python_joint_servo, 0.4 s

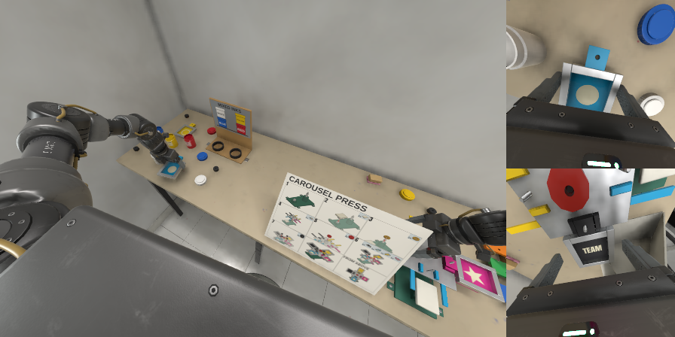R joints 89 64 -119 96 -47 12 41, 471 -417 120, 5 34 -94, -99 15 0, 110. L joints 79 61 -119 67 -41 6 -74, 510 611 49, 17 2 -98, 8 -100 0, 99. Torso joints 890. Base. Head 20 52. Camera 121 26 729, 58 21 -78, 34 -94 0
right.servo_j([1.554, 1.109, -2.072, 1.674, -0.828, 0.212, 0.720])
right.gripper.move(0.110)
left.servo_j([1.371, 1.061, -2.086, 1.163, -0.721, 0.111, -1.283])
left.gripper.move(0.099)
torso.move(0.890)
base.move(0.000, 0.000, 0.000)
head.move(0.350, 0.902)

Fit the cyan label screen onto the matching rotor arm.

left.servo_j([1.413, 1.083, -2.081, 1.197, -0.765, 0.102, -1.286])
left.gripper.move(0.090)
head.move(0.348, 0.902)
